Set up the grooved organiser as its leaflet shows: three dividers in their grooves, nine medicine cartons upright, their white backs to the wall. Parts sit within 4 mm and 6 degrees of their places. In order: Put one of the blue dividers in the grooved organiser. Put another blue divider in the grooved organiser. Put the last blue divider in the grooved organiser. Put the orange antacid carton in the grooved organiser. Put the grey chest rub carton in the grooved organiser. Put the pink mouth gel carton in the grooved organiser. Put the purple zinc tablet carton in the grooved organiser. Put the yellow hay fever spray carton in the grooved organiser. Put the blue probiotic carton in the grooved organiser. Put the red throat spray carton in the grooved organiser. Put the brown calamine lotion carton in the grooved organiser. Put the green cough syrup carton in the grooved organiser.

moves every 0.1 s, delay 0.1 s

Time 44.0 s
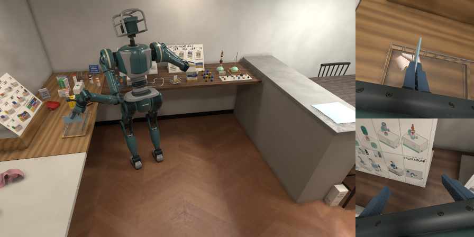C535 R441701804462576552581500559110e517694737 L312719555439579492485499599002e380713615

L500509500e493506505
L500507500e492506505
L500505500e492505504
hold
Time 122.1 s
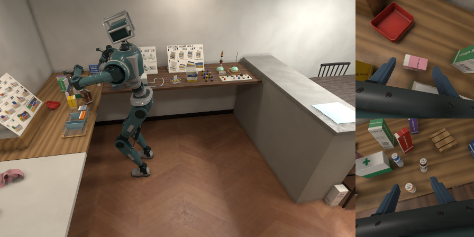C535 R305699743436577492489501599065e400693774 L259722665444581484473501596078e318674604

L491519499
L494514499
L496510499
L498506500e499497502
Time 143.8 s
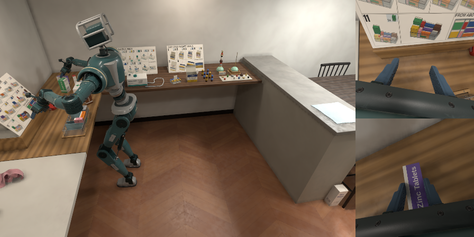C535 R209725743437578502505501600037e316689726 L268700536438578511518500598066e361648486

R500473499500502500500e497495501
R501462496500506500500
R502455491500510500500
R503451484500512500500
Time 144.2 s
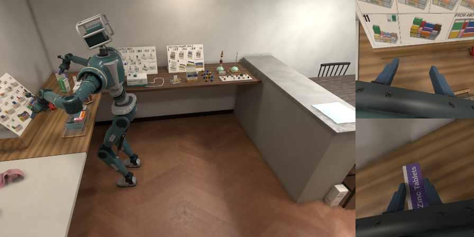C535 R209714742437578505509501600037e316687727 L268700536438578511518500598066e361648486

R504452476500514500500
R505458466500515500500
R506466457499516500500e487487495
R507477450499517500500e486482496
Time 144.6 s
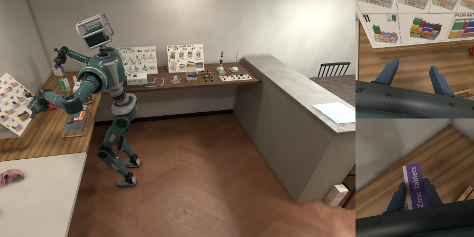C535 R210695733440578517528501596037e312684726 L268700536438578511518500598066e361648486

R508486447500517499500e485480494
R508493445500516499500e482481488
R508497445499516500500e480482483
R509500444499516500500e478481478
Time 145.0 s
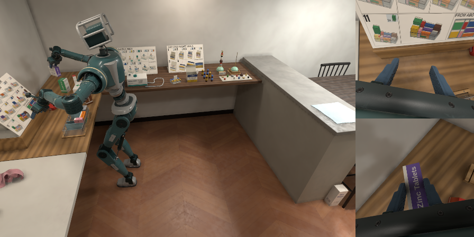C535 R214688711446578531551500586037e306676723 L268700536438578511518500598066e361648486

R509500445500515500500e477479474
R509500446500514500500e477477471
R508500450499512499500e480476471
R506500462499509499500e485479476
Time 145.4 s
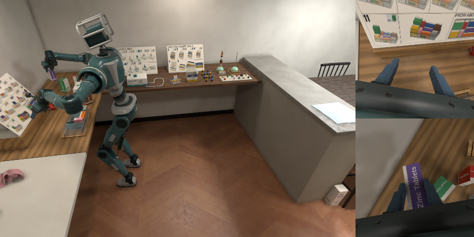C535 R218688686455578544570501571037e294665709 L268700536438578511518500598066e361648486

R504499475500505500500e491486484
R502500488e496492493
R501500496499501500500e499497498
hold
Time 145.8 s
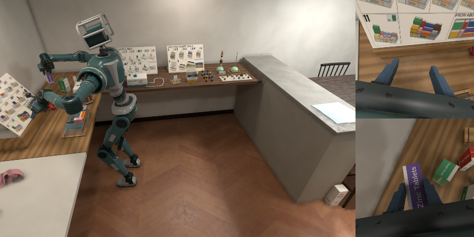C535 R219688677458578547574500567037e292661705 L268700536438578511518500598066e361648486

R500500501500500500500
hold
B498502499
B494505498
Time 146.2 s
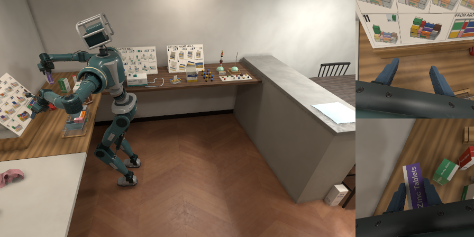C535 R219688677458578546575501566037e292661705 L268700536438578511518500598066e361647486

B490509497
R501499499 B487513496
B484517495
B480520493
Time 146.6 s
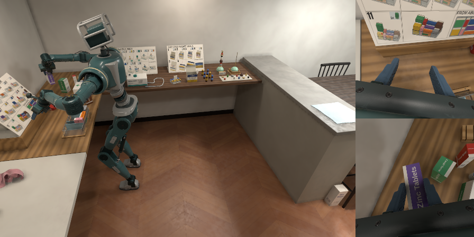C535 R223688675459578547575501566037e296661703 L270700534438578511518500598066e364648482

B477523492
B474526491
B471529490
B469531489
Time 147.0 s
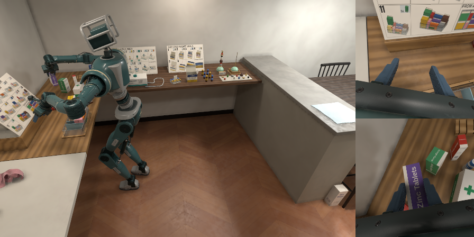C535 R233688668460578547577501564037e307661694 L277700526438578513521500598066e370648473

B467534489
B465536488
B463538487
B462538487
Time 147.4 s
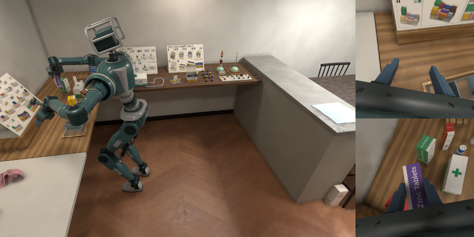C535 R248688658461578549579501562037e323661682 L288700515439578515524500597066e378648458

B461539487
B460540486
B460541486
B460541486
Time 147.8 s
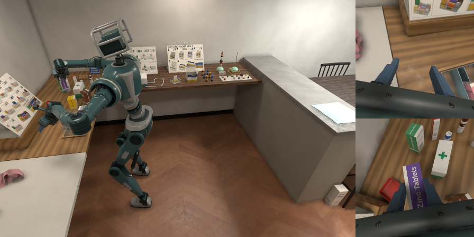C535 R266688646463578550581501558037e341661667 L299700501439578517528500596066e388648441

B461540487
B461539486
B462538487
B464536488
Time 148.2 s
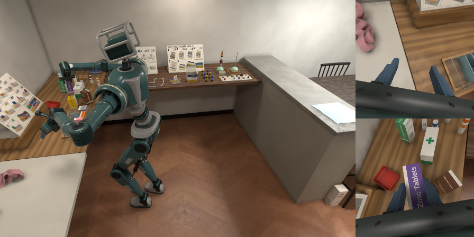C535 R285688631466578552584501555037e363661647 L312700485440578520532500595066e399648419

B466534489
B468532489
B471530489
B474527491
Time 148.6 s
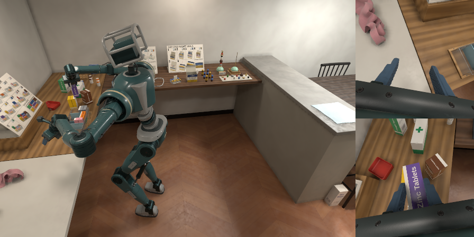C535 R298688621467578553585501552037e374661636 L320700474441578522535500594066e404648407

B476524492
B479520493
B483517494
B487514495
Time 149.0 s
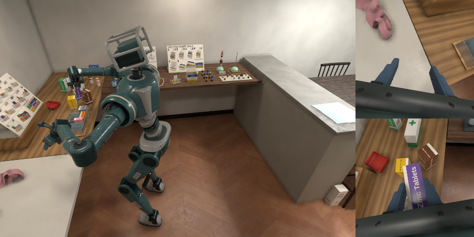C535 R308688612468578554587501550037e385661625 L327700464441578523537500593066e408647396

B490510497
B493506498
hold
hold
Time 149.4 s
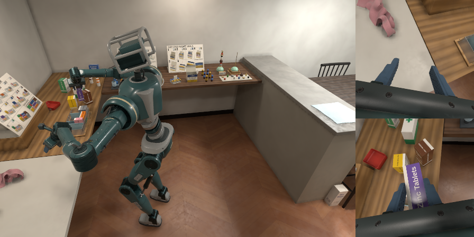C535 R312688608469578554587501549037e389661620 L329700460442578524538500592066e410647391

hold
hold
hold
R500502494500501500500
